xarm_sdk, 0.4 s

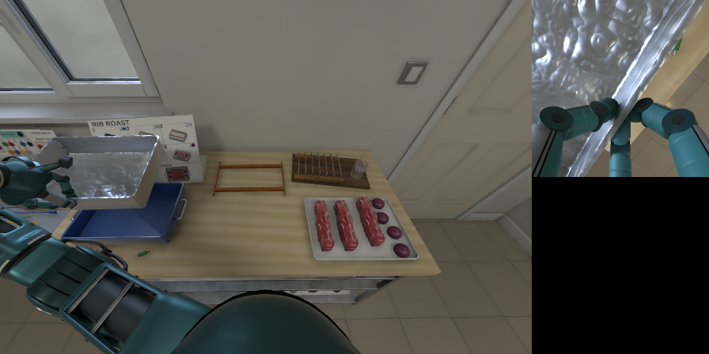R 407 520 268, 24 1 -97, -97 -2 -24, 0, tips 0 -11 153, 6 3 151, -6 4 149. Base. Head 0 47. Camera 110 0 682, 68 0 -73, 0 -100 0
arm.set_servo_cartesian([406.9, 519.7, 268.4, -165.9, 0.1, -88.6])
arm.set_gripper_position(0)
arm.move_thumb(0.0, -10.6, 152.7)
arm.move_index(5.5, 3.2, 151.1)
arm.move_middle(-6.1, 3.5, 148.6)
base.move(0.0, 0.0, 0.0)
head.move(0.0, 47.1)

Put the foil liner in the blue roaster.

arm.set_servo_cartesian([407.1, 519.7, 231.8, -165.7, 0.1, -88.6])
arm.set_gripper_position(80)
arm.move_thumb(0.0, 12.1, 138.9)
arm.move_index(-17.2, -10.6, 132.2)
arm.move_middle(11.6, -6.3, 134.9)
